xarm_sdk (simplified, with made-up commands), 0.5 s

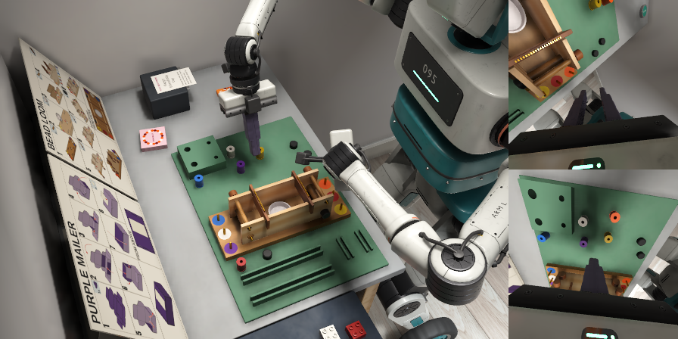R 467 -162 96, -2 32 -95, -100 -6 0, 0. L 279 -45 115, -38 -55 -74, -16 -75 64, 33. Base. Camera 758 681 1114, -20 -60 -78, -95 32 0
right.set_servo_cartesian([466.7, -161.9, 96.1, -179.8, 18.7, -86.4])
right.set_gripper_position(0)
left.set_servo_cartesian([278.6, -44.9, 115.3, 139.4, 11.5, -21.4])
left.set_gripper_position(218)
base.move(0.0, 0.0, 0.0)

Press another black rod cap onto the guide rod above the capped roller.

left.set_servo_cartesian([272.0, -102.6, 112.2, 149.6, -8.0, -43.3])
